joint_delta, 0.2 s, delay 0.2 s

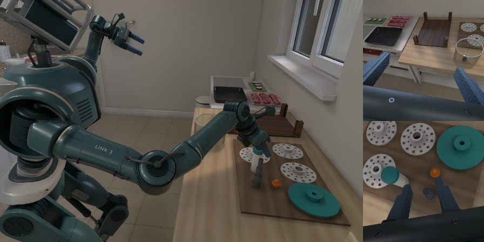R joints 70 26 -54 69 -133 72 24, 703 -190 170, 61 9 -79, 15 -99 0, 40. L joints -8 79 72 135 -92 94 13, 339 386 443, 88 2 -47, -16 -93 -33, 110. Torso joints 329. Base. Camera 286 -775 590, 20 88 -43, 98 -21 1

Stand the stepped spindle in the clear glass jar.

R452495500487473451498500 L500499500501499500500500 B500500500
